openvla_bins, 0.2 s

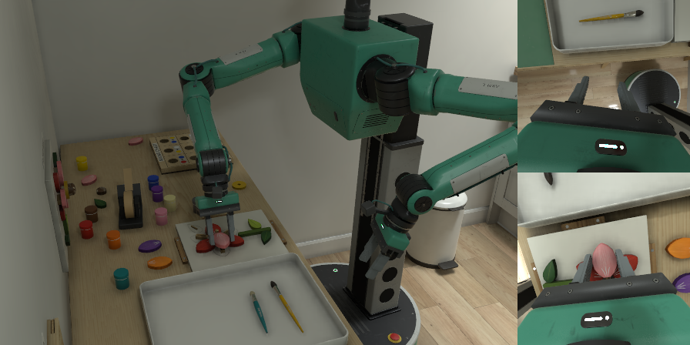R -101 180 1533, 11 98 15, -95 15 -28, 45. L 257 217 1323, -42 81 40, -6 -47 88, 56. Base. Camera 936, 1 -88 -47

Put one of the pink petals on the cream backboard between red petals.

128 132 131 130 128 129 81 128 128 128 128 128 128 129 128 128 128
